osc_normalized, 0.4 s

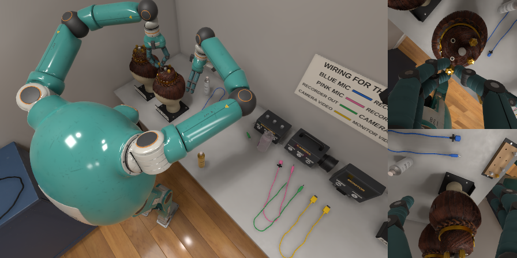R 496 -147 281, -1 20 -98, -100 -6 0, 122, tips 0 -70 145, 12 69 146, -12 70 146. L 459 19 355, 0 1 -100, 39 -92 -1, 4, tips 0 11 145, 12 -11 146, -12 -10 147. Base. Camera -142 -478 948, 48 27 -84, 44 -90 -4

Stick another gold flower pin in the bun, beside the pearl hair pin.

[0.000, 0.000, 0.000, 0.000, 0.000, 0.000, -0.94, 0.000, 0.000, 0.000, 0.000, 0.000, 0.000, 0.000, 0.000, 0.000, 0.000, -0.017, -0.029, 0.088, 0.014, 0.000, 1.00, 0.000, 0.000, 0.000, 0.000, 0.000, 0.000, 0.000, 0.000, 0.000, 0.000, 0.000, 0.000]
